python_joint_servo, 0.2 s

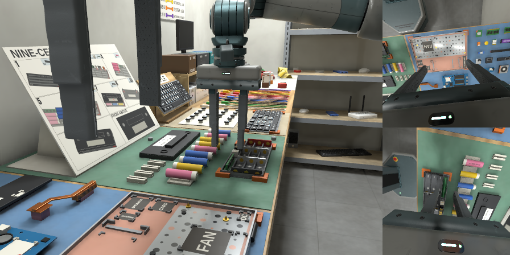R joints 101 4 -102 103 -82 77 8, 494 93 59, 0 0 -100, 100 -4 0, 46. L joints -26 123 24 100 118 -80 22, 529 496 215, 0 0 -100, 0 100 0, 128. Torso joints 602. Base. Camera 376 781 277, 27 -93 -26, -96 -28 -1
right.servo_j([1.763, 0.077, -1.778, 1.790, -1.424, 1.342, 0.141])
right.gripper.move(0.046)
left.servo_j([-0.457, 2.146, 0.424, 1.747, 2.061, -1.391, 0.383])
left.gripper.move(0.128)
torso.move(0.602)
base.move(0.000, 0.000, 0.000)

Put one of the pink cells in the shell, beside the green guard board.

right.servo_j([1.766, 0.150, -1.775, 1.747, -1.409, 1.367, 0.026])
right.gripper.move(0.075)
left.servo_j([-0.459, 2.147, 0.424, 1.746, 2.061, -1.390, 0.383])
